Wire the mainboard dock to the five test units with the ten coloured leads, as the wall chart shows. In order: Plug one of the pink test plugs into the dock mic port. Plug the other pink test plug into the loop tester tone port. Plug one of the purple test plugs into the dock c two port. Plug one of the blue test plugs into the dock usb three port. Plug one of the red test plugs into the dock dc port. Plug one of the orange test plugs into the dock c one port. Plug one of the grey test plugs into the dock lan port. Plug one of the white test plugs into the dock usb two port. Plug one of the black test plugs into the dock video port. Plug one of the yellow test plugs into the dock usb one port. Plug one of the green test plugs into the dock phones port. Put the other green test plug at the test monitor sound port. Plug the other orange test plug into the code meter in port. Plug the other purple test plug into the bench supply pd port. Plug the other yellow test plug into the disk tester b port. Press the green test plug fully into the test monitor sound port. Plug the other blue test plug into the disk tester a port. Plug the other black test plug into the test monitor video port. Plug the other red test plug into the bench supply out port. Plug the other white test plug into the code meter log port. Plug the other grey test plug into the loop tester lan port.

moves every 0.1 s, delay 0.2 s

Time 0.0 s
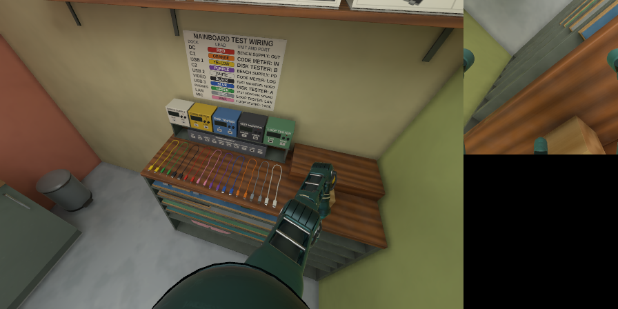C547 R584688332500600500498500600147t500416653i573542653m427542653e545615298 E499547

hold
R500497500e500497500
R500490500e500490500
R500481500e500483500
R500476500e499480499
R499475499e500478500
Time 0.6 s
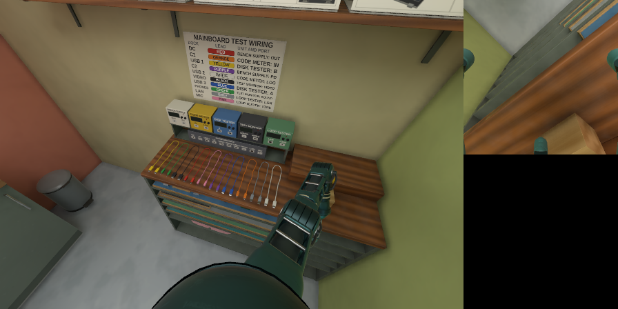C547 R584688332500600500498500600147t500416653i573542653m427542653e545616298 E499547

R499478499e500478500
R500485500e501479501
Re501489501
hold
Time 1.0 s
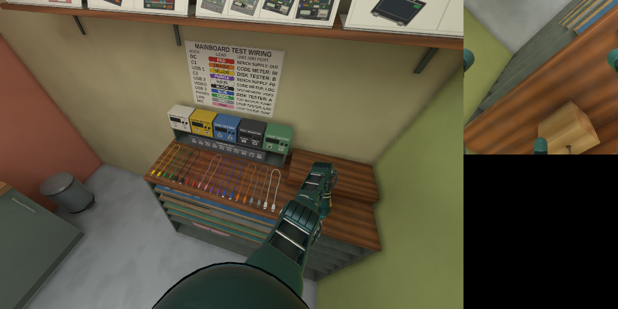C547 R584687332500600500498500600147t500416653i573542653m427542653e545616298 E499547

R500500500
hold
hold
R492502508502496498500t500504500i496498500m504498500
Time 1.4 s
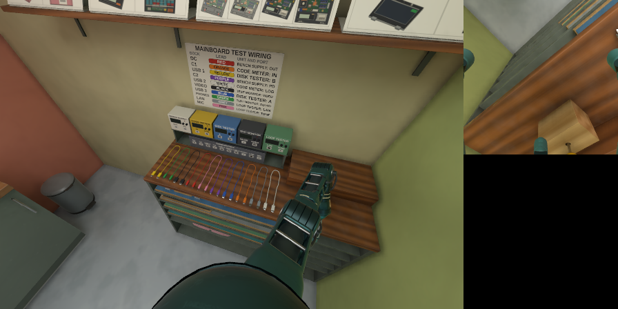C547 R584688332500600500498500600147t500416653i573542653m427542653e545615298 E499547

R482505516503492496500t500510500i492495500m508495500
R470507524505488495500t500512500i490494500m510494500
R461506529507485493500t500510500i491495500m509495500
R452505530509482492500t500507500i491495500m509495500
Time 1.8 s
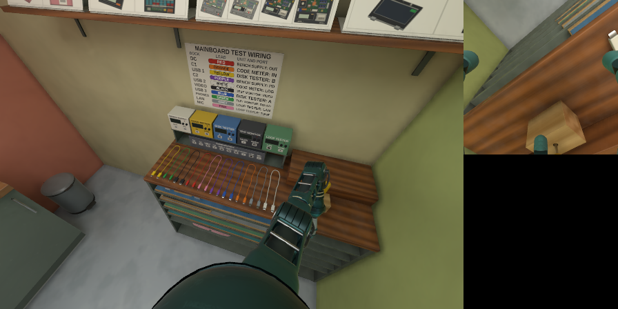C547 R580689335502600502492498600142t500420653i569540653m431540653e541618298 E499547

R447503527510481492500t500505500i491495500m509495500
R443500522511481492500t500505500i491495500m509495500
R442497517511480493500t500506500i491495500m509495500
R440494510511480493500t500507500i490495500m510494500
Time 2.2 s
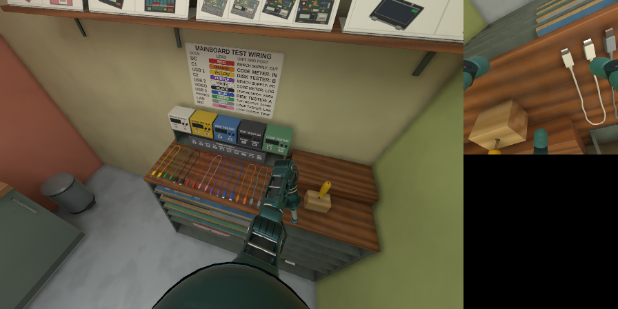C547 R563691347511598515468489594117t500432653i557533653m443533653e526630294 E499547

R440490504512480494500t500508500i490494500m510494500
R440487497512481495500t500508500i490494500m510494500
R442483491512481495500t500508500i490494500m510494500
R445480484512481496500t500508500i490494500m510494500
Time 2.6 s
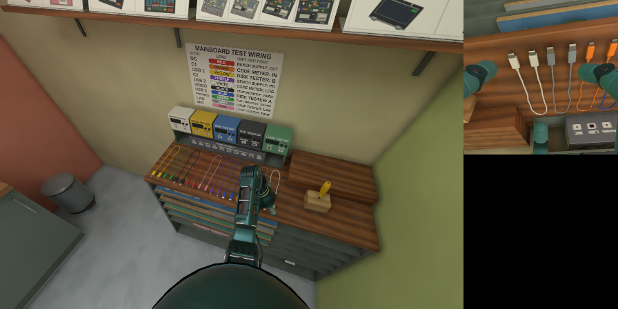C547 R535687352513592536439479576091t500441653i545526653m455526653e510641282 E499547

R449477480513482496500t500508500i489494500m511494500
R455475477512483497500t500510500i489494500m511494500
R461476476511485498500t500512500i489494500m511494500
R470479478509487499500t500512500i489493500m511493500
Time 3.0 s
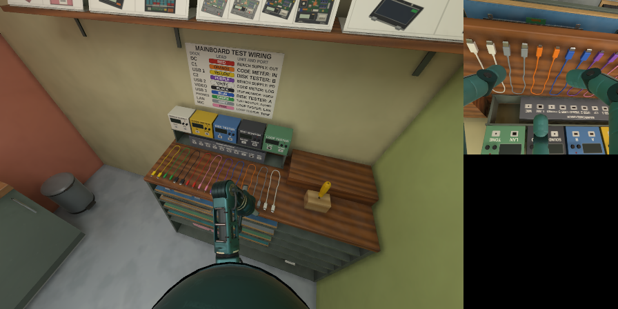C547 R513678346507584555421472554066t500451653i533519653m467519653e502648265 E499547

R479484483506491500500t500513500i489494500m510494500
R489491491503495500500t500513499i494497499m506497499
Rt500513499i496498499m504498499
R500500500t500504500i497498499m503498499
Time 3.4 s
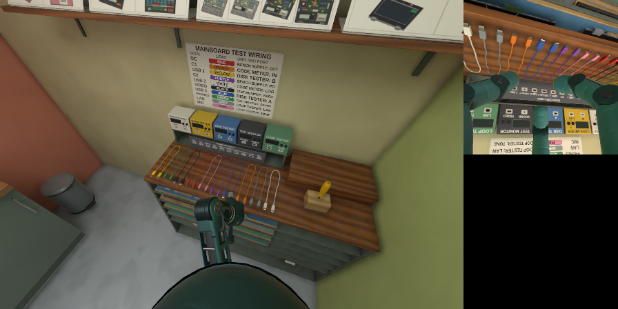C547 R502671338500577564413468538041t500464653i522513653m478513653e502650251 E499547

Rt500507497i487493494m513493494
Rt500502500i499500500m501500500
Rt500504500 E500501
Rt500501502 E502507
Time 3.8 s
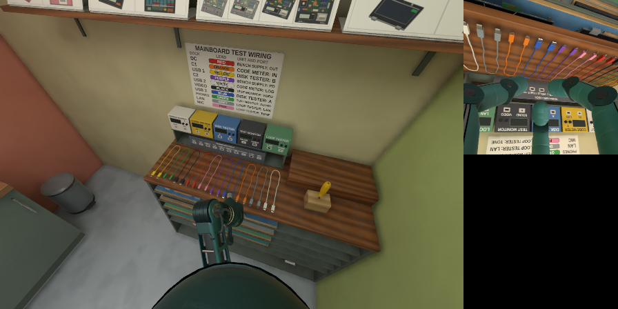C547 R501670337499577564413468536019t500476651i513507650m487507650e502650250 E499547

Rt500502499i498499499m502499499 E504513
Rt500514494i482489490m518489490 E504513
Rt500525486i469482478m531482478
Rt500526484i469482474m531482474
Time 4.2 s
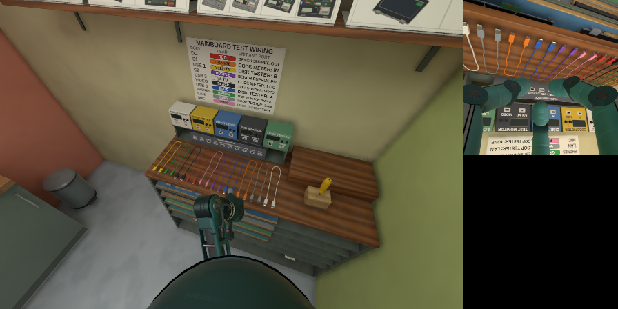C548 R502670337499577564413468537023t500478652i516509652m483510652e502650250 E499548

Rt500518489i477487480m523487480
Rt500515491i478487480m522487480
Rt500514491
Rt500514490i479488480m522488480
Rt500486506i514508506m486508506
Rt500485506 B500500504
Rt500486506i514508506m486508506 B500500514
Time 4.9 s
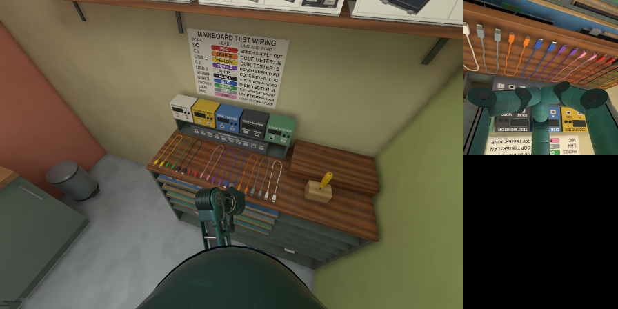C550 R503669338500577564413468538000t500493646i505503646m494503646e502649251 E500550

B500500527
Rt500499501i503501501m498501501 B500500540
R499500500 B500500551
Ri499500500 B500500560
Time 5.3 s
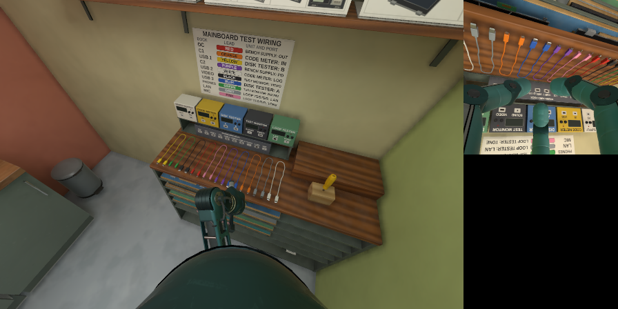C550 R503669338500577564413468538026t500478652i519511652m481511652e502649251 E500550

R499500500500499500500 B500500568
R499500500t500501500 B500500575
Rm501500500 B500500580
B500500582
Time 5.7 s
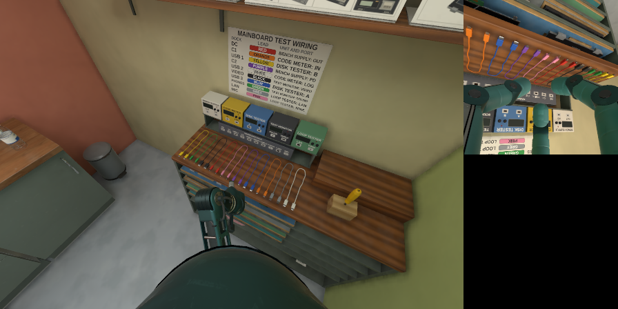C550 R503669338499577564413468537026t500479652i519511652m481511652e502649251 E500550

Ri499499500m501499500 B500500583
B500500582
B500500579
B500500574
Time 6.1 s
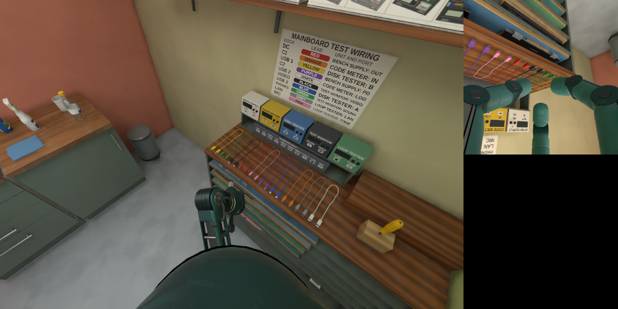C550 R502669338499577564413468537025t500480652i519511652m482511652e501649250 E500550

B500500567
B500500558
B500500548
B500500537
